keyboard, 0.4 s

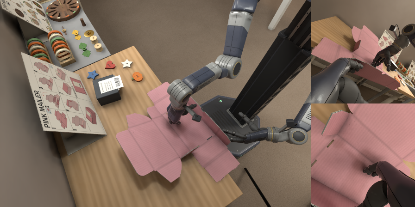R 102 780 371, 53 76 39, -64 65 -40, 96, tips 15 -12 123, 21 102 125, 5 105 124, -13 107 121, -28 104 102. L 305 775 322, -66 20 73, 73 -4 68, 96, tips 15 12 123, 21 -105 125, 4 -106 126, -12 -107 122, -28 -104 102. Base. Camera 832, -4 87 48, 100 5 0

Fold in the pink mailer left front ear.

R> index 0 3 0 L> d23 f8 s28 k5 e4 j5 middle 1 -1 -1
